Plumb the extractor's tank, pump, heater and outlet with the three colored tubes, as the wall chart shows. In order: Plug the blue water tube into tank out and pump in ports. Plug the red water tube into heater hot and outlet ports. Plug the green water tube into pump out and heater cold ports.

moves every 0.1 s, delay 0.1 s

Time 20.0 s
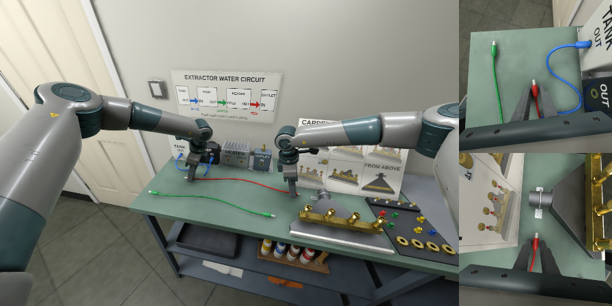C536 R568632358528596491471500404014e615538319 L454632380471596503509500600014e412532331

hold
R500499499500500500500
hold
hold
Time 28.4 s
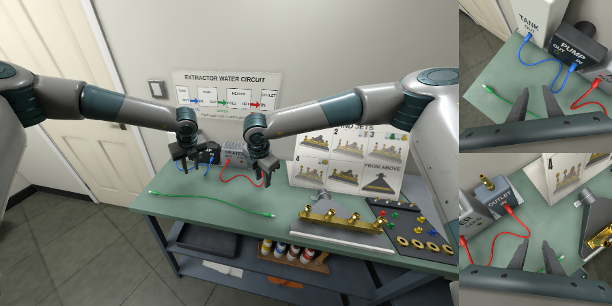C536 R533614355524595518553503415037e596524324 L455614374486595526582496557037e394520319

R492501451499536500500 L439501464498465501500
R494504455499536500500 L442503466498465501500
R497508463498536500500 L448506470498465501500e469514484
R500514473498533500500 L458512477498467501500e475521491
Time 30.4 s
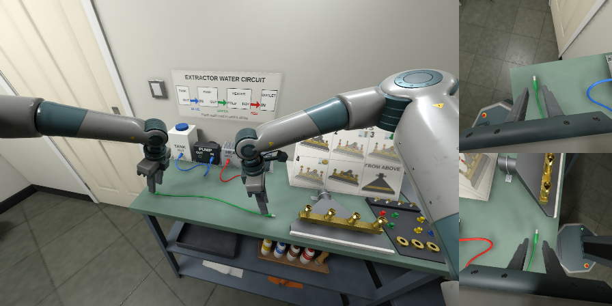C536 R532622333529596494479500402037e591526326 L424622357472596506521500598037e376527310

R502504498 L499503500
R503509498500500501497 L498507500501500500497
R506516497 L496514501
R507520498 L495519501501501501497
R508522497 L495521501
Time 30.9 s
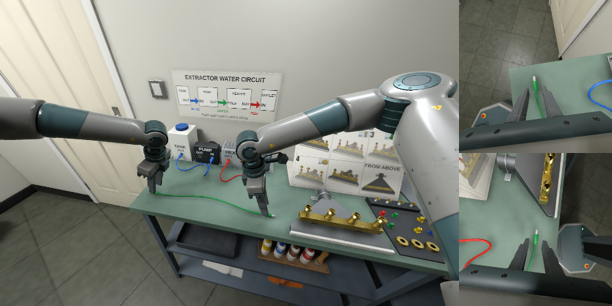C536 R533625333528596494480500402034e592528327 L423625358472596506521500598032e376529311

R507521498 L495520501e497517504
R506516498 L496515501e496519503
R505512498 L497510500e495519502
L498505500
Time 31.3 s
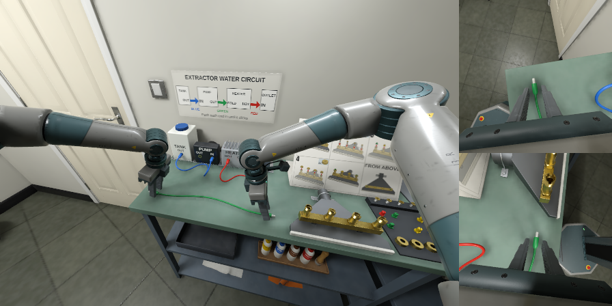C536 R535631333528596494479500402034e593532328 L421631358471596507522500598032e375532311

L499502499
hold
R501500499500500500491 L501500499500500500492
hold
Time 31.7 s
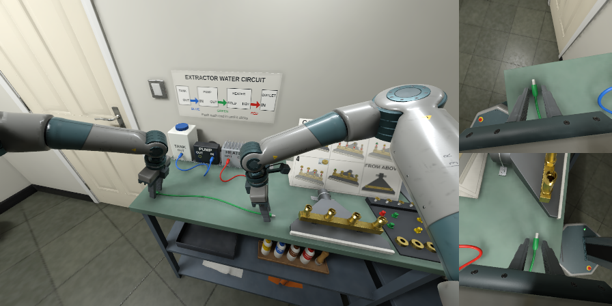C536 R535632332528596494479500402034e593532328 L421632358471596507522499598032e374535311

hold
hold
R501500499500500500475 L501499499500500500476
hold
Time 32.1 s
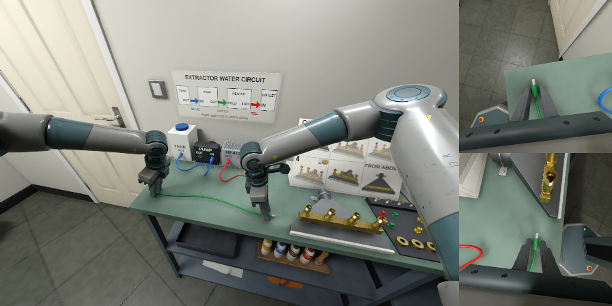C536 R536632333528596494479500402025e593532328 L421632358471596507522500598024e374536311

hold
hold
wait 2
R501496505500495500500 L503495505501505500500
R501491513501488500500 L505490512501512500500
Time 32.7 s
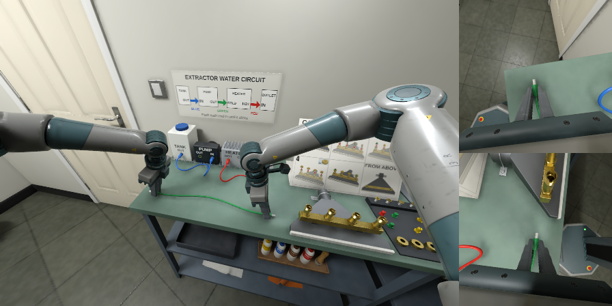C536 R536632333528596494480500402014e593532328 L421632358471596506522500598014e374535311

R501484525501480500500e498490498 L509484521501520500500
R500479534501473500500 L513479529501527500500
R499477542501468500500 L518477535501531500500
R498477548502466500500 L521477540502533499500
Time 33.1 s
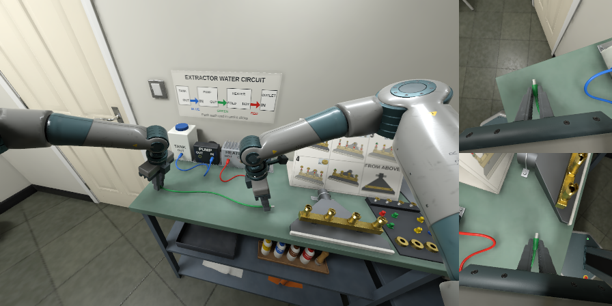C536 R535628340529596500501500400014e593530327 L424628365474596513542499591014e375534312

R496478553502465500500 L524477544502534499500
R495478555502465501500 L526478545502535499500
R492479556502465501500e499497499 L528478545502535499500e517496511
R490481555502465501500e498498500 L530480543501535499500
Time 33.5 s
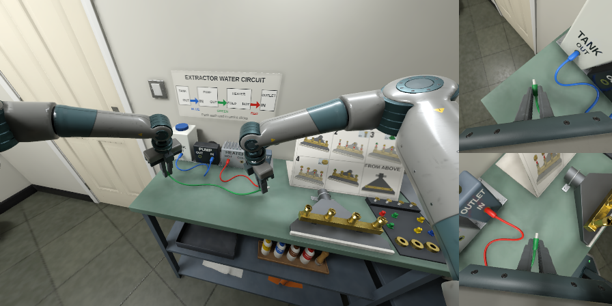C536 R534621357526596512538501407014e593528326 L431621379481596523572498569014e378532314

R482484551502465501500 L536483538501535499500
R474487546502465501500 L541486531502535499500
R465492541501465501500 L546492523502535499500
R460497537501464501500 L548497517502534499500
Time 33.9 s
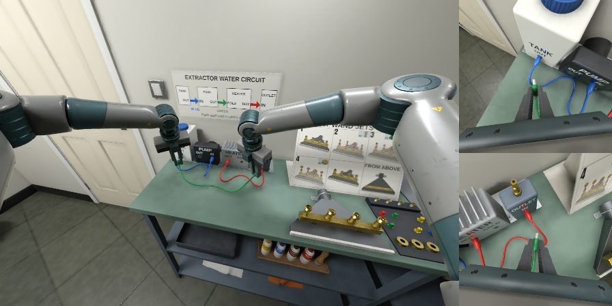C536 R528617373519596521569503428014e592528327 L442617391492596528593497537014e383531317

R462503531501464501500 L544504513501534499500
R467509526502465502500 L537509511500534499500
R477514521501469502500 L528513510500531498500
R485515517501473502500 L520514510500526498500
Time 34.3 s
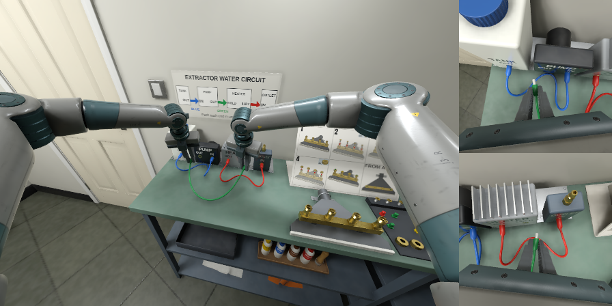C536 R516619384507596528593504463014e586533330 L456619396505596529600495497014e389536322

R492511513501481501500 L513511509501518499500
R496506510501489501500 L508506507501511499500
hold
R500500502500498500500 L502499502
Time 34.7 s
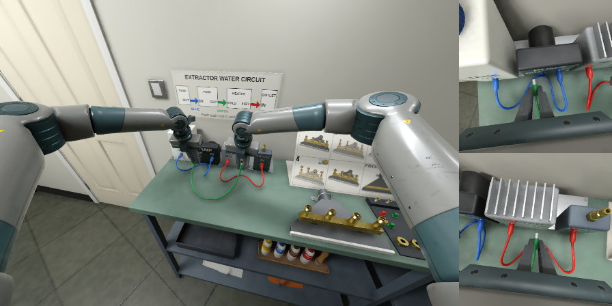C536 R513622387501596529598505479014e586536330 L459622398511595528598494481014e390540323

hold
hold
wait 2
R500499501 L500500500500500501500
R500499503501500501500 L501500502499501501500
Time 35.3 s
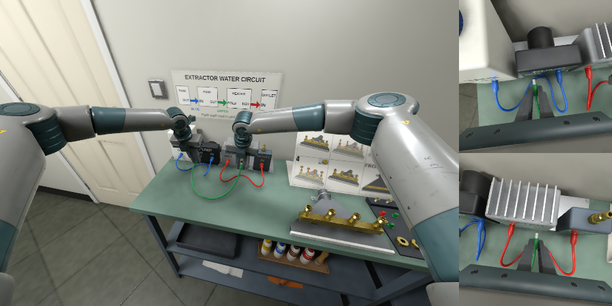C536 R513622388501596529598505480014e586537331 L459622399512595528598494480014e390540323

R501500505 L501500504
R502500506 L502500505
R502499507 L502500506
R502499507 L502499506
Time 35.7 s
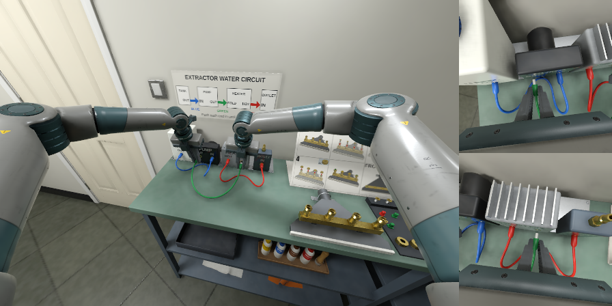C536 R513622390501596529598505480014e586537331 L459622400511596527598495479014e391540324

R502499506 L502499506
R502499506 L502499505
hold
hold
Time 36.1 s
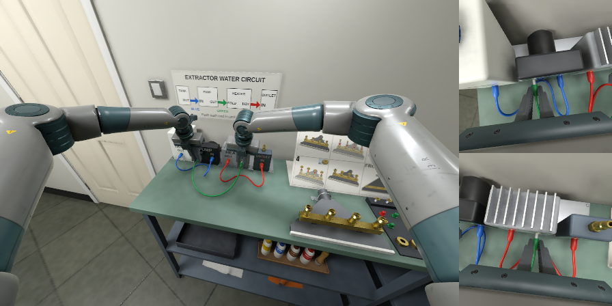C536 R514622392500596529598506480014e586538331 L460622402511596527598494479014e393541325

L501500501
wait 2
R501500503 L501499503
R502500505 L502499505e508500504
R502500508 L502499508
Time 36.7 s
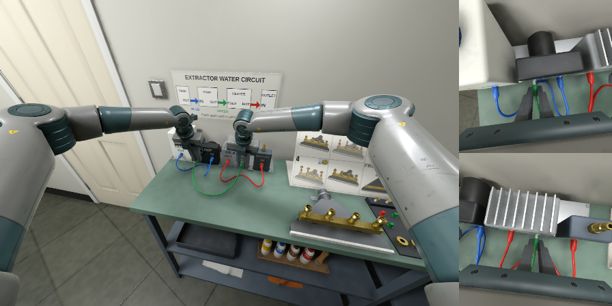C536 R514622393501596529598505480014e586538332 L460622403511596527598495479014e393541326

R503500510 L503499510
R503500510 L503499510
R503500511e496501501 L503499511
L503500511502500500500
